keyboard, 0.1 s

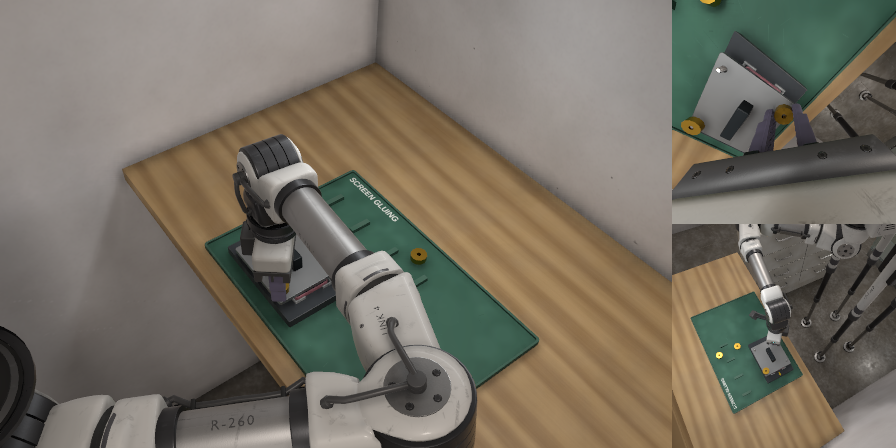R -76 764 597, 0 100 0, -5 0 -100, 25. Base. Camera 819, 0 73 68, 100 -1 0

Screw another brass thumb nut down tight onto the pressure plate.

> e10 x6
